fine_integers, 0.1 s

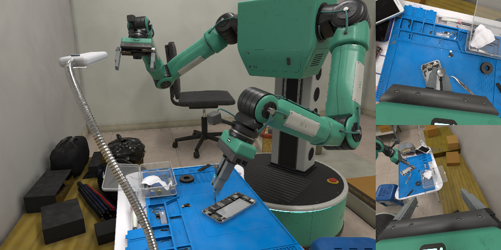R 594 -278 329, 54 50 -68, 73 -67 8, 110. L 705 183 79, 39 -25 -89, -56 -83 -1, 9. Camera 1198 578 410, -68 -68 -28, -70 71 -3
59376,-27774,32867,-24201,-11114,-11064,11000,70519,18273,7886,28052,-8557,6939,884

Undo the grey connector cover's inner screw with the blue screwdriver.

59384,-27784,32844,-24210,-11123,-11071,11000,70935,18570,7898,24223,-14890,5948,48
